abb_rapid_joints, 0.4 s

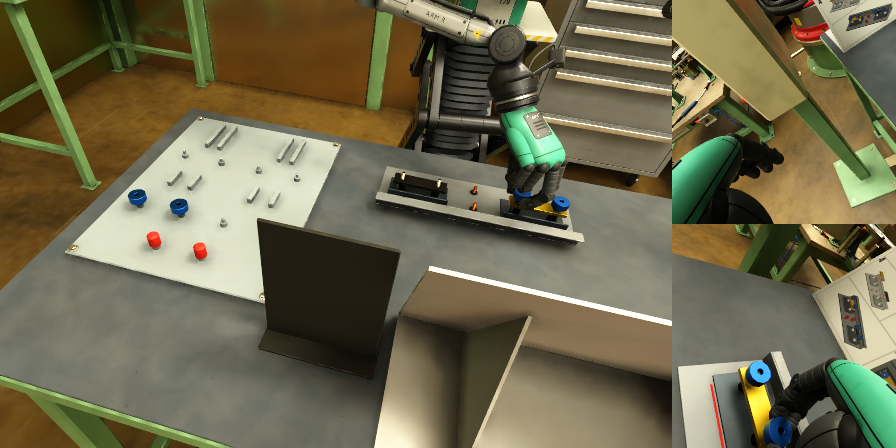R joints 77 34 -91 100 49 -51 42, 505 3 41, 0 0 -100, 81 59 0, 17, tips 15 31 124, 24 64 125, 6 62 124, -10 43 56, -22 42 51. L joints -4 46 51 123 63 -102 -4, 352 481 229, 0 0 -100, -100 0 0, 96, tips 15 12 123, 21 -106 124, 4 -106 125, -13 -107 122, -28 -104 102. Torso joints 283. Base. Camera 1056 -263 457, -72 -3 -69, -10 99 6
T_ROB_R: MoveAbsJ [76.7,33.5,-91.4,99.6,49.3,-51.2,41.8], vmax, fine, tool0;
T_ROB_R: g_MoveTo 16.9;
T_ROB_R: Set_thumb [14.7,30.7,123.8];
T_ROB_R: Set_index [24.0,63.6,125.1];
T_ROB_R: Set_middle [5.8,61.6,124.3];
T_ROB_R: Set_ring [-9.8,42.7,55.7];
T_ROB_R: Set_little [-21.8,42.1,51.0];
T_ROB_L: MoveAbsJ [-3.8,45.6,50.9,122.5,62.9,-102.0,-4.3], vmax, fine, tool0;
T_ROB_L: g_MoveTo 96.0;
T_ROB_L: Set_thumb [15.0,12.0,123.1];
T_ROB_L: Set_index [21.1,-105.6,124.2];
T_ROB_L: Set_middle [4.0,-106.2,125.3];
T_ROB_L: Set_ring [-12.6,-106.9,121.5];
T_ROB_L: Set_little [-28.1,-104.4,102.2];
Set_torso [283.3];
Set_base [0.0,0.0,0.0];

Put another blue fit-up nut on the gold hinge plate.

T_ROB_R: MoveAbsJ [71.0,19.9,-86.7,95.5,30.3,-88.1,92.2], vmax, fine, tool0;
T_ROB_R: g_MoveTo 2.4;
T_ROB_R: Set_thumb [16.4,43.2,120.1];
T_ROB_R: Set_index [23.2,57.1,123.4];
T_ROB_R: Set_middle [5.7,57.4,122.9];
T_ROB_R: Set_ring [-10.2,42.2,56.1];
T_ROB_R: Set_little [-21.0,41.2,51.8];
T_ROB_L: MoveAbsJ [-3.8,45.6,50.7,122.4,62.8,-101.8,-4.3], vmax, fine, tool0;
